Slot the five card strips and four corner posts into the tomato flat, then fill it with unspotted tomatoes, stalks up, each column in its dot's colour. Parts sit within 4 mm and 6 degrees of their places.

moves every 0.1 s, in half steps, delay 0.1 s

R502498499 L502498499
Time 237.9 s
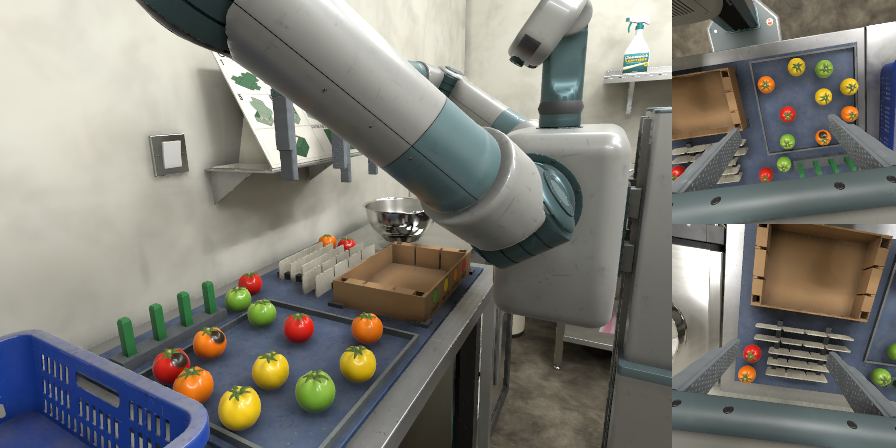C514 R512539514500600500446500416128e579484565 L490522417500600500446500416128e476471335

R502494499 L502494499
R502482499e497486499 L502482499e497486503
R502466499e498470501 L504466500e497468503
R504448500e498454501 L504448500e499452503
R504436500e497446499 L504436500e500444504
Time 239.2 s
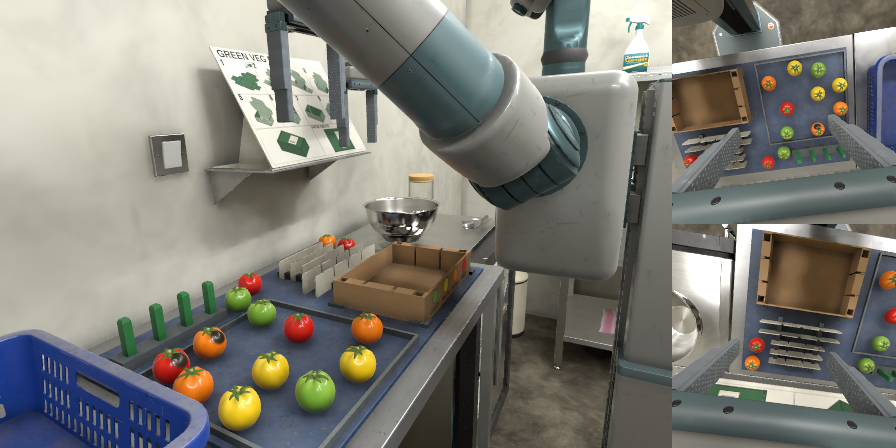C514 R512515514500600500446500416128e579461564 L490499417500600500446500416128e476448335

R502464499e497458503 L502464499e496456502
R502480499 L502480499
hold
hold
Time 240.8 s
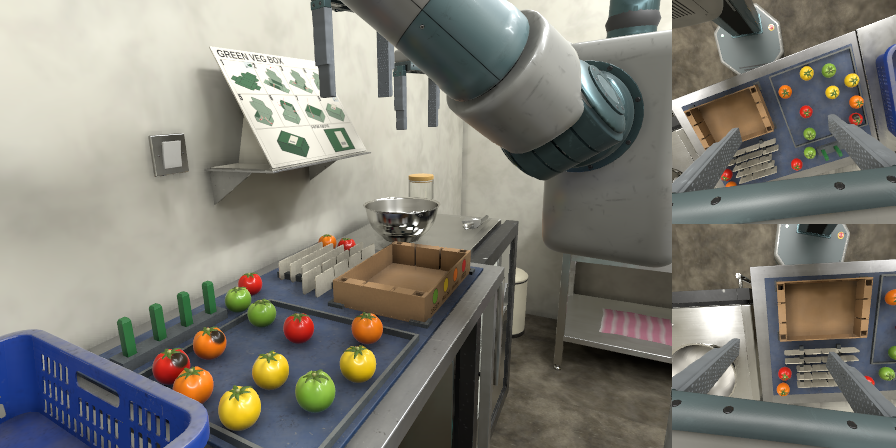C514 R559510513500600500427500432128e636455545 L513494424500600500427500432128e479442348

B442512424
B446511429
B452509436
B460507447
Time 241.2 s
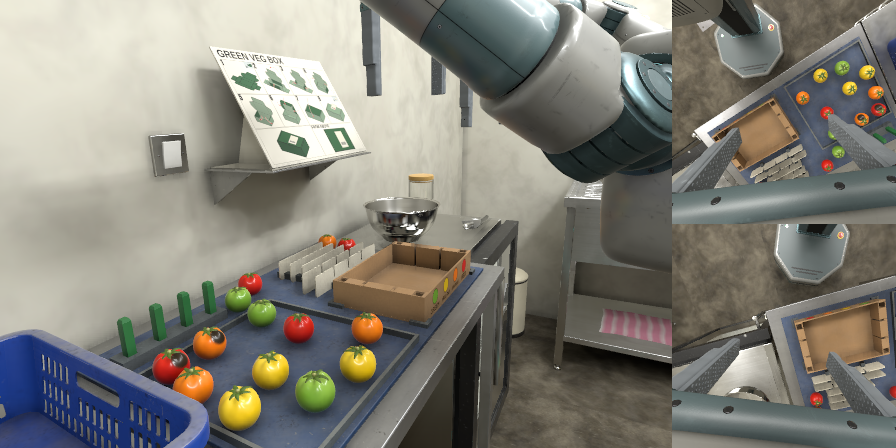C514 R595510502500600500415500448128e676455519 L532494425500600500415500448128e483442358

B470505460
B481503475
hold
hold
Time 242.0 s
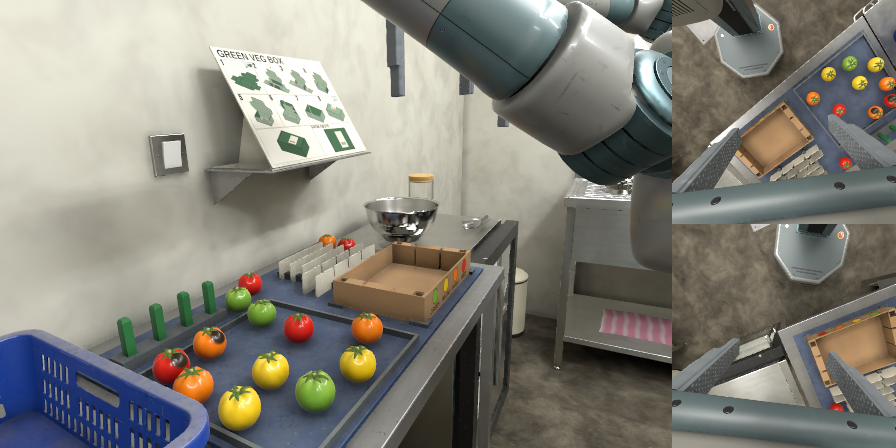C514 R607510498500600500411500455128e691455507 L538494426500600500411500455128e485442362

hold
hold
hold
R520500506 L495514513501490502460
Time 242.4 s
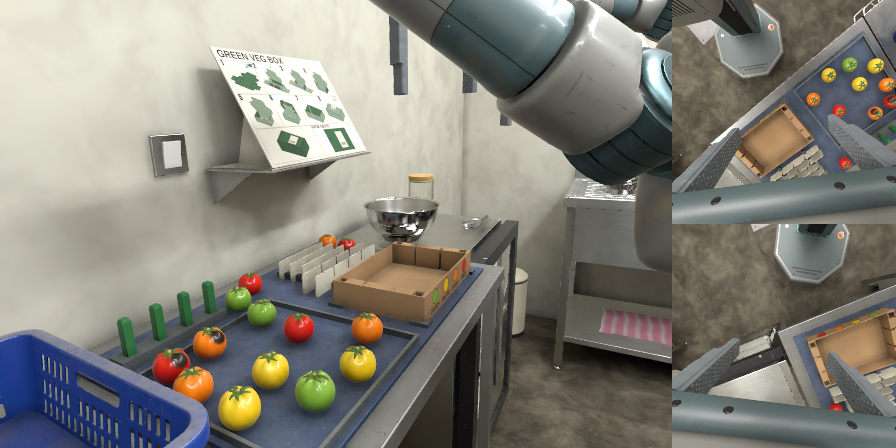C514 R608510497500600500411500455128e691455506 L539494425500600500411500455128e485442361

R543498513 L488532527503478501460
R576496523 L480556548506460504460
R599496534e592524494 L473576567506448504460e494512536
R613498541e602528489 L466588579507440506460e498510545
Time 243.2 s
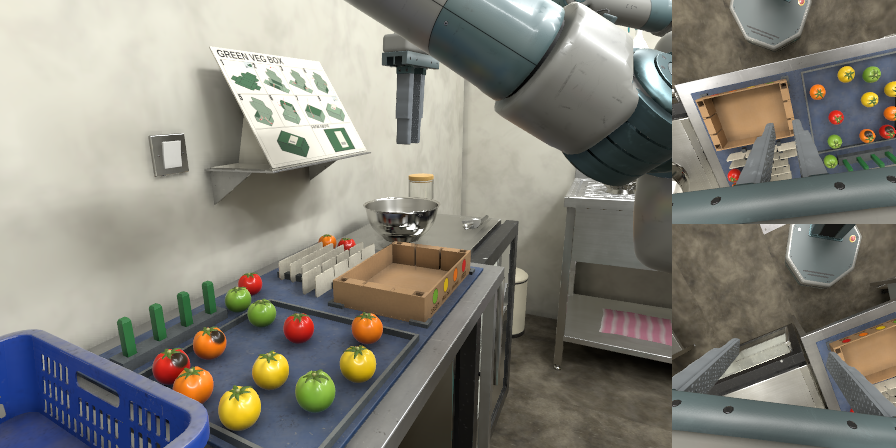C514 R634510507499600500411499455128e716462504 L529518447493600503449499414026e485445375

L454596582507434510500e514512584
L456598581504434509500e517516591
L456598583504434509500e519520597
L458596582503434512500e514540603
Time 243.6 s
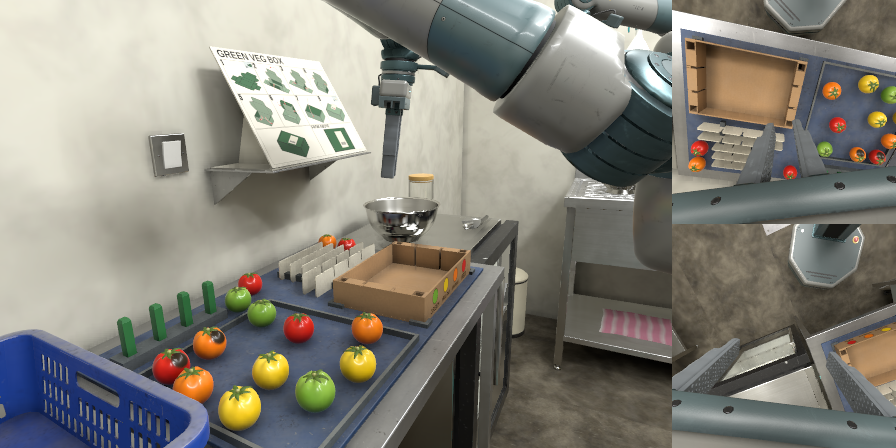C514 R636510508500600500411500455128e718463503 L521535461487599500486499401026e487448389

L458596582503434512500e510558605
L459596580500434511500
R500498496 L457598581500434511500e516574604
L459596580500434511500e517584602
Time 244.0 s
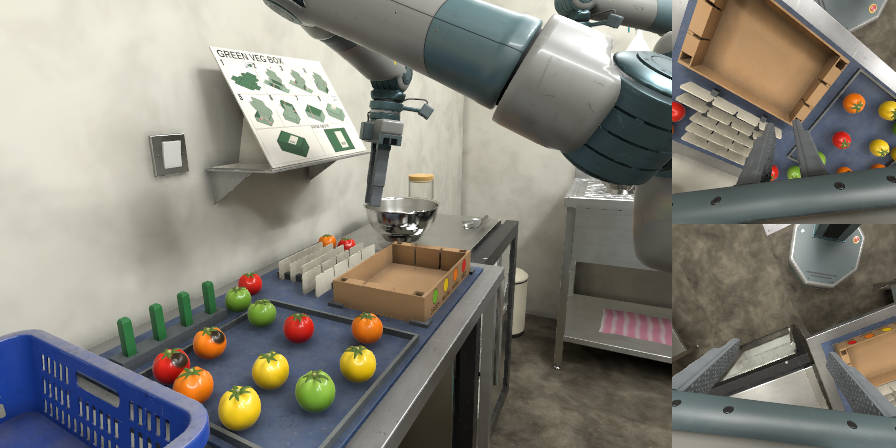C514 R636510508500600500411500455128e718463503 L514552475482598494525499403026e490457407

L458596578498432510500
L460596577498432510500
L460596577497434508500
R501498497 L465594577497436508500
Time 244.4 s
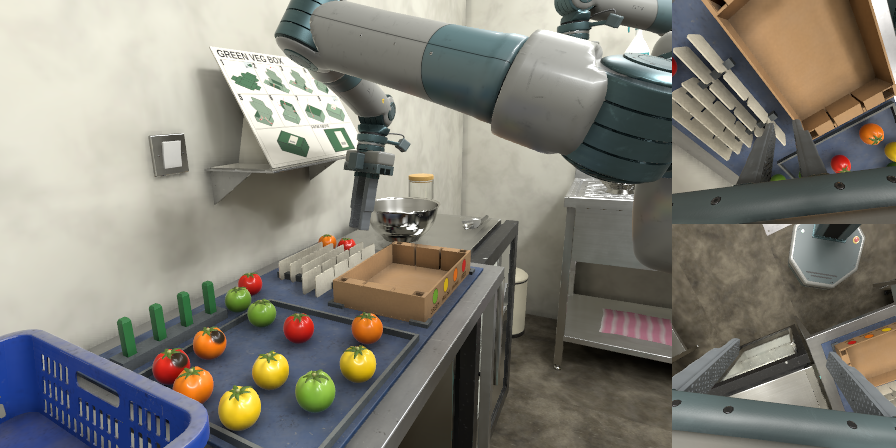C514 R636510508500600500411500455128e718463503 L507568488481597484560499420026e494471423

L467588572497440508500e544610588
L472572559496450506500
L480554542498462505500
L488530523499478503500
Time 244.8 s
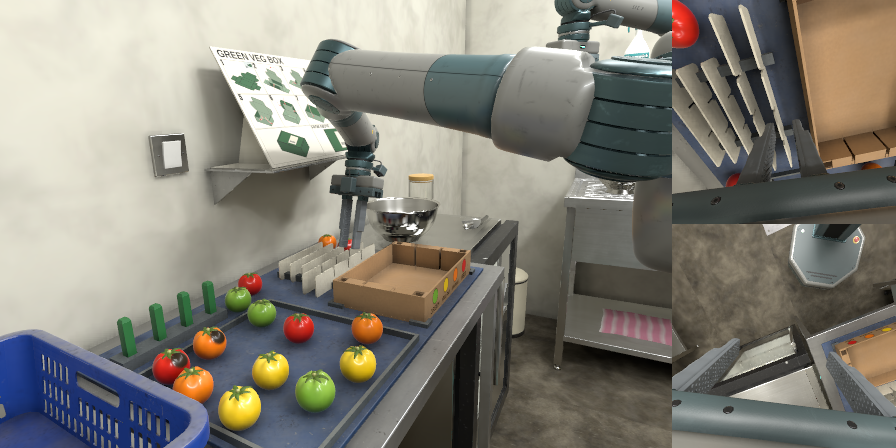C514 R636510508500600500411500455128e718463503 L502582500484596475582499443026e501487436

hold
hold
hold
L499498498
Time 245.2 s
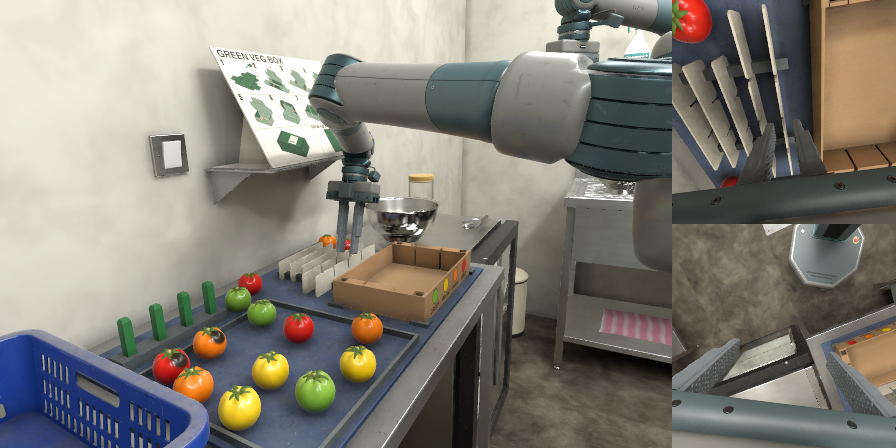C514 R636510508500600500411500455128e718463503 L501583501484596475584500446026e503489438

hold
hold
hold
R499496494 L500496496
hold
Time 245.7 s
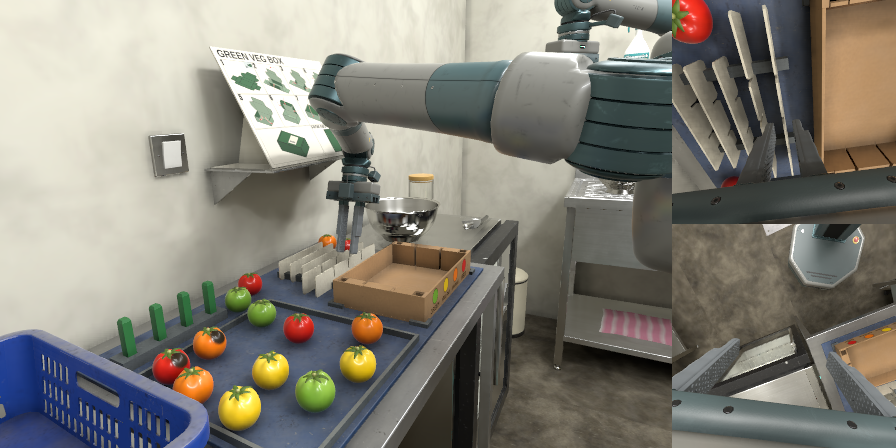C514 R636510508500600500411500455128e718463503 L501583501484596475584500446026e503489438

hold
hold
hold
L498512495
L497526493
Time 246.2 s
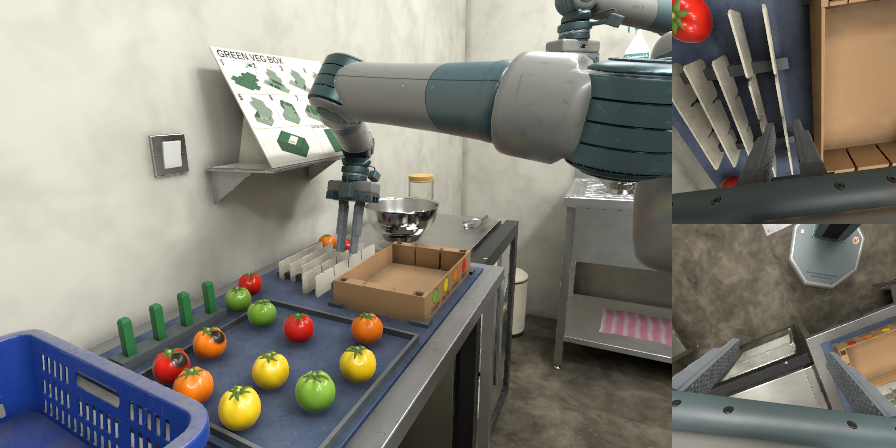C514 R636510507500600500411500455128e718463503 L501583501484596475584500446026e502489438

L497540493
L498544495
L498540496
L498532496
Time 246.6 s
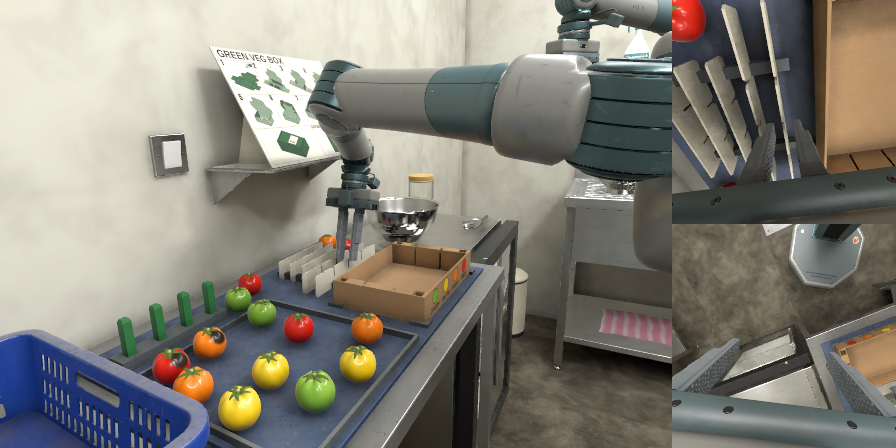C514 R636510507500600500411500455128e718463503 L501590500484596475584500446026e502494438

hold
hold
hold
L501500497501500502474
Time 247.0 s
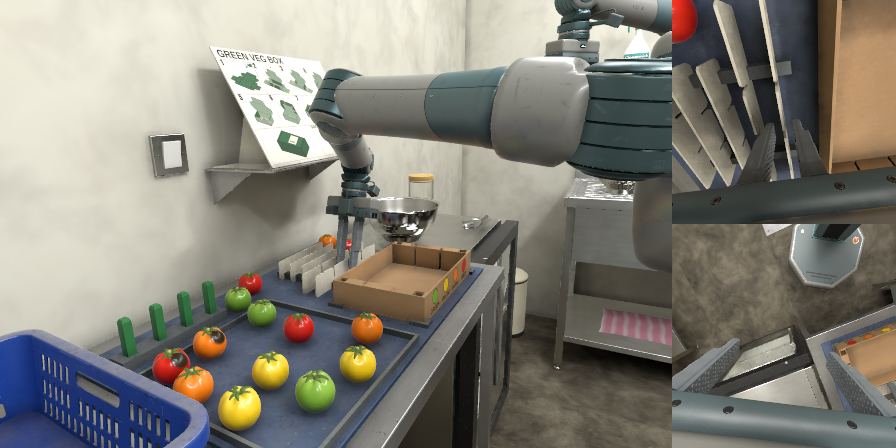C514 R636510507500600500411500455128e718463503 L500593500484596475584500446026e502495438

hold
hold
hold
L498498496
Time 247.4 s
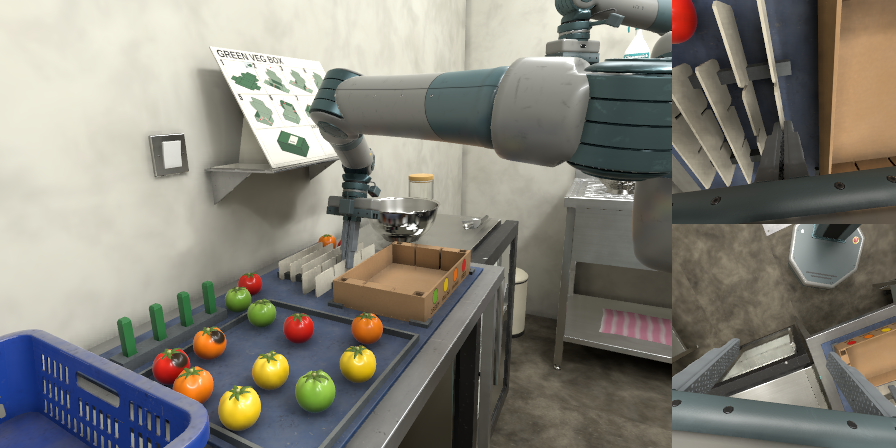C514 R636510507500600500411500455128e718463503 L501593500484595475584501446002e503495438

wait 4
L500498496
hold
hold
hold
L501476497
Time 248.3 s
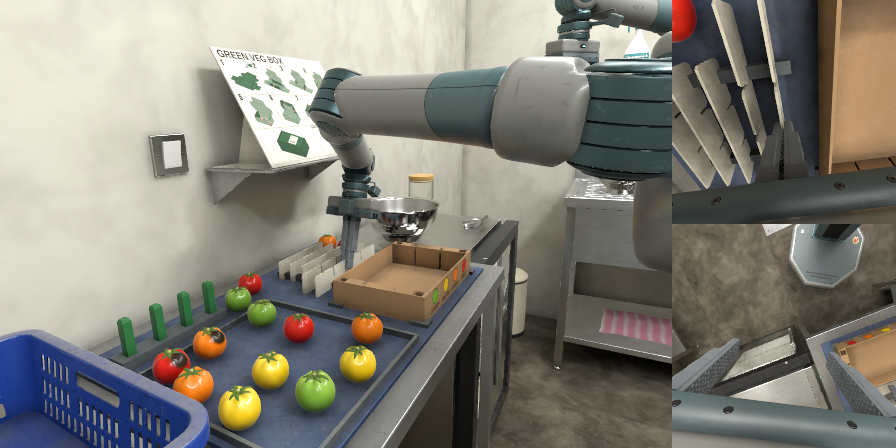C514 R636510507500600500411500455128e718463503 L500593500484595475584501446002e502495438

L500456496
L506444493
L514444487
L535440475499500498500
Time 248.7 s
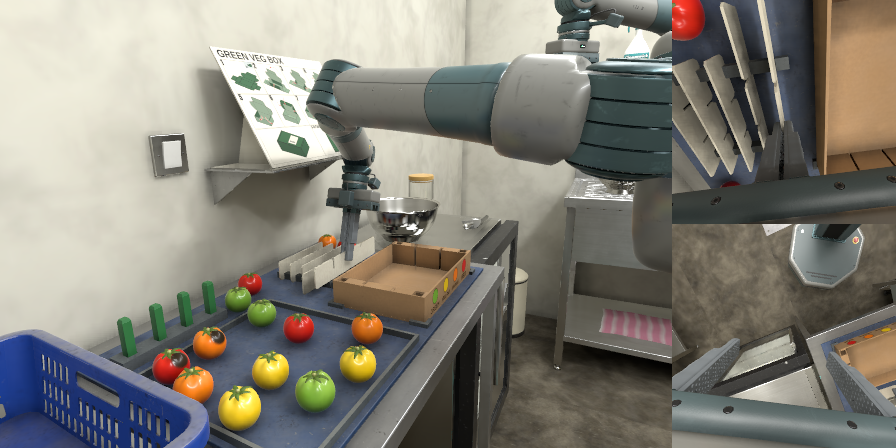C514 R636510507500600500411500455128e718463503 L501586499483596475584501446002e501490437

L555430462
L583430445
L601438432e496436477
L612458423
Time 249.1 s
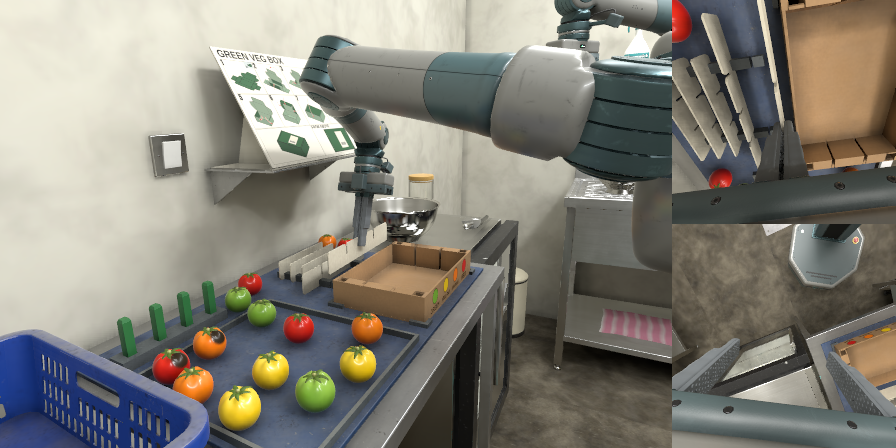C514 R636510507500600500411500455128e718463503 L513575492484596476584501446002e499480432

L617476419
L620494420
L613506425
L591516439
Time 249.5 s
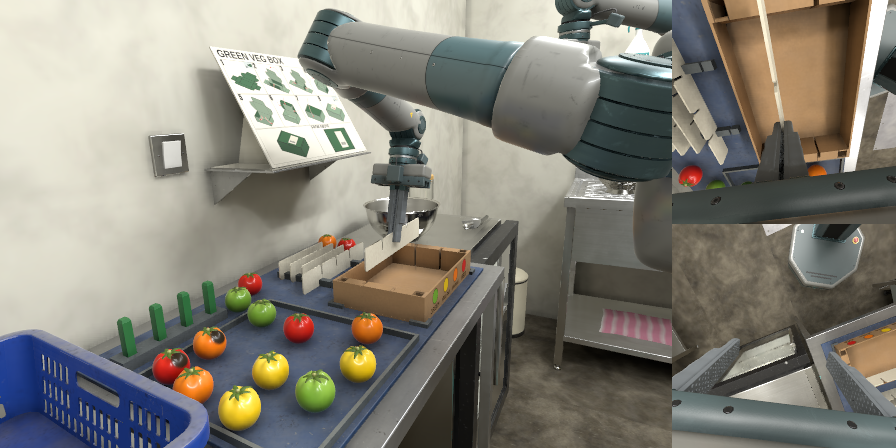C514 R636510507500600500411500455128e718463503 L533572479483596476584501446002e500473431

L564522456
L534520474e513506514
Le509504509
L505502496500500500500
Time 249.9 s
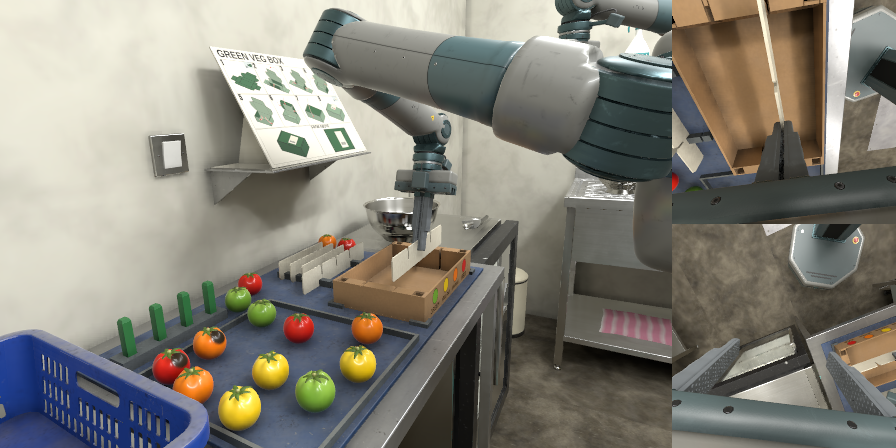C514 R636510507500600500411500455128e718463503 L541576474484595475584500446002e502473432

hold
hold
L499512498
L499524498
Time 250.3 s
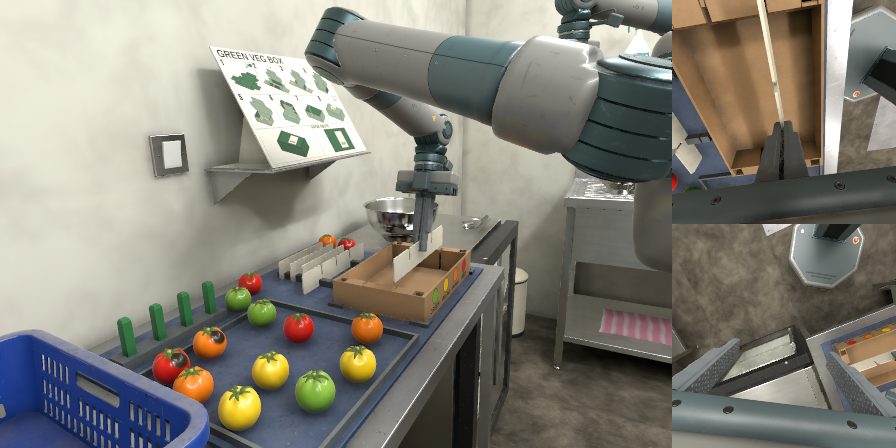C514 R636510507500600500411500455128e718463503 L541576474484595475584500446002e503473433

L499540498
L499546498
L499556498
L499562498
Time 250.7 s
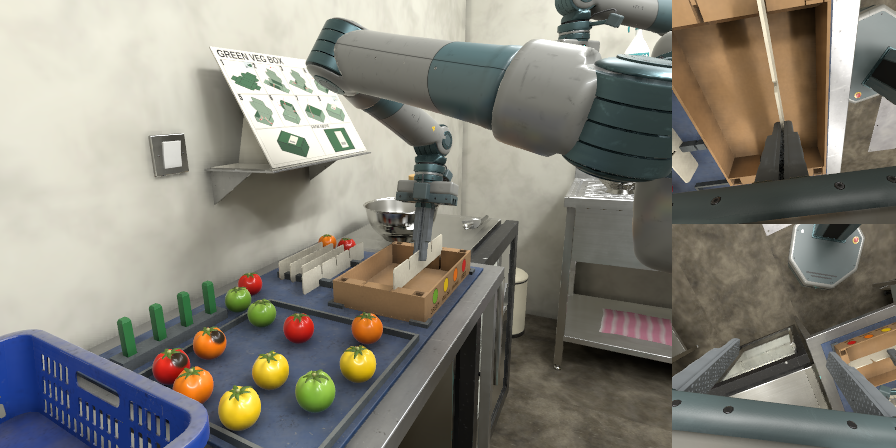C514 R636510508500600500411500455128e718463503 L541584474484595475584500446002e503478435

L499558498
L500546496
L498526496
hold
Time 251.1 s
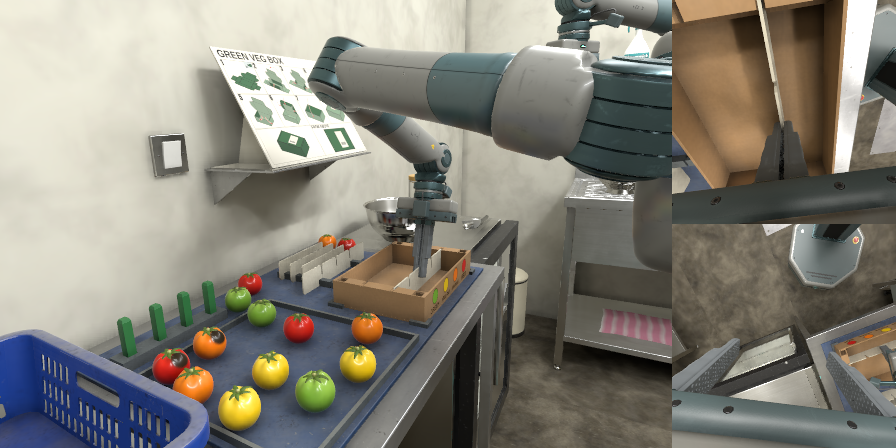C514 R636510508500600500411500455128e718463503 L541592474484595475584500446002e503484437

hold
L499502498500500500524
hold
L499500498
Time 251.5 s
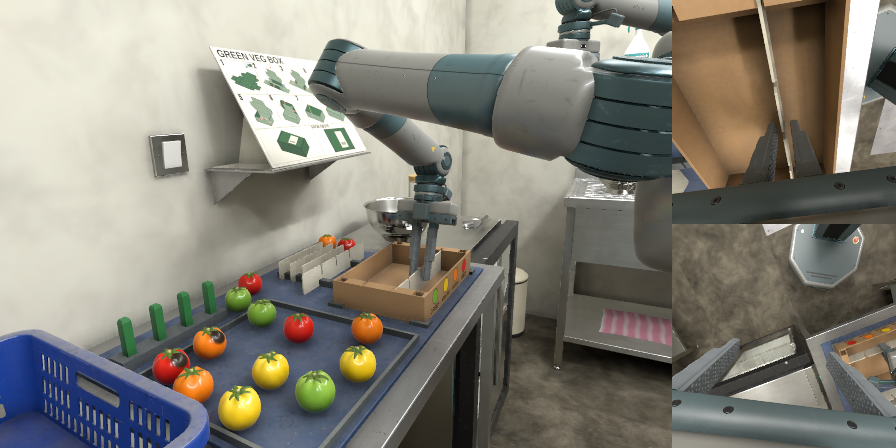C514 R636510507500600500411500455128e718463503 L541593474484595475584500446026e503484437

hold
L501492497
L501476497
L499458498
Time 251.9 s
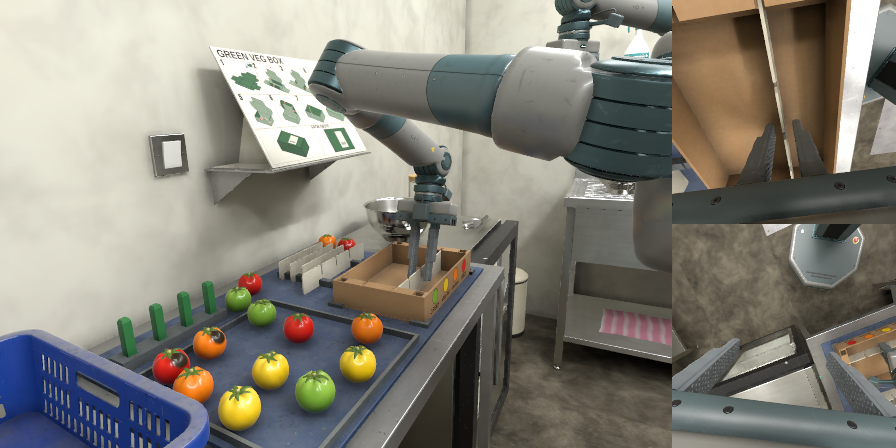C514 R636510507500600500411500455128e718463503 L541592474484595475584500446026e503484437

L495446498504500498500
L486444502510500493500
L466452513526500484500e444472433
L443464525541500475500
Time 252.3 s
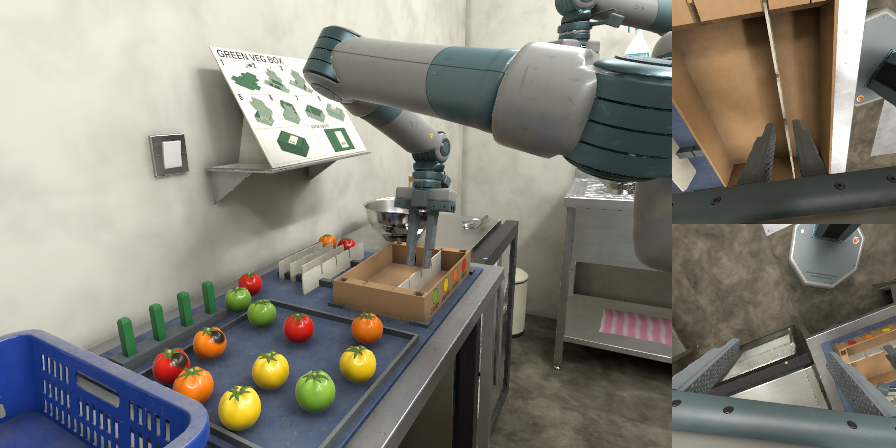C514 R636510508500600500411500455128e718463503 L539583475487597480584500446026e499478431

L423480533554500465500
L412490539563500459500
L407496542566500457500
L406498545568500456500
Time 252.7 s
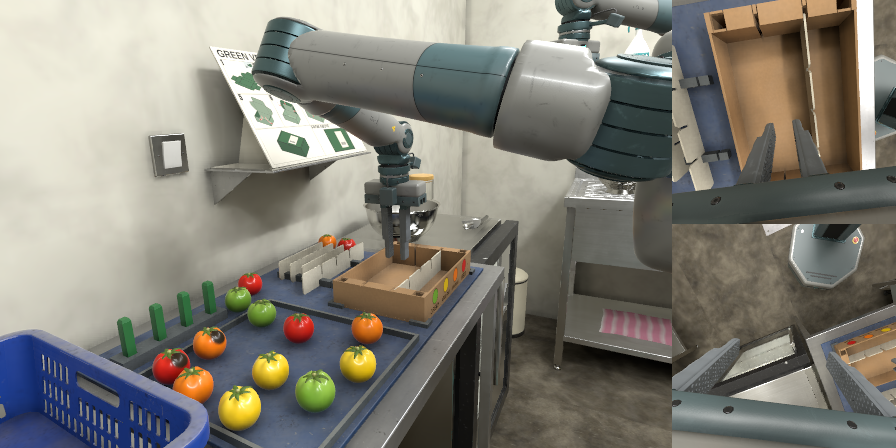C514 R636510507500600500411500455128e718463503 L526581482509599513584500446026e479483405

L401496547568500456500
L393494546569500458500
L386492545562500463500
L380494541552498470500
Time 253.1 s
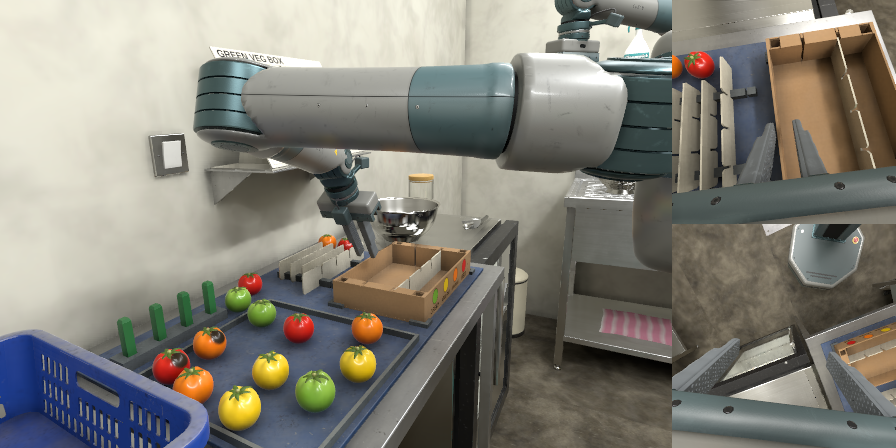C514 R636510507500600500411500455128e718463503 L509580489532581548584499445026e467500378

L385498537535498480500
L396504532519498489500
L423512524
L450520516
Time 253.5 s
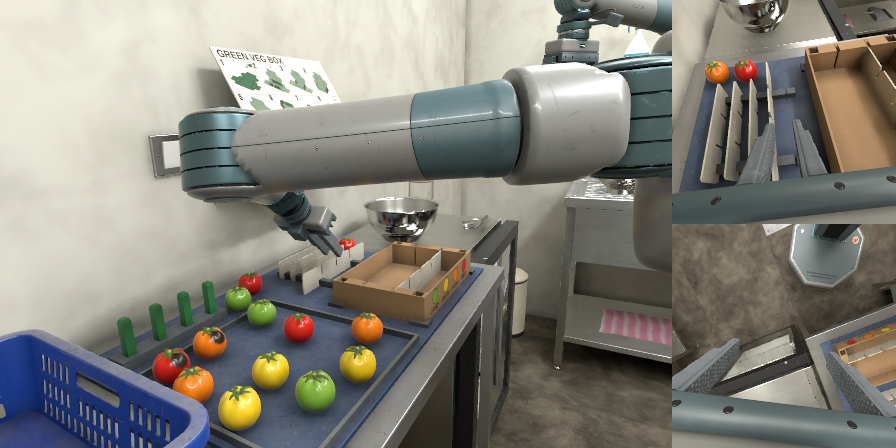C514 R635510507500600500411500455128e718463503 L490581495539570560584500446026e467511372

L476518506
hold
hold
hold
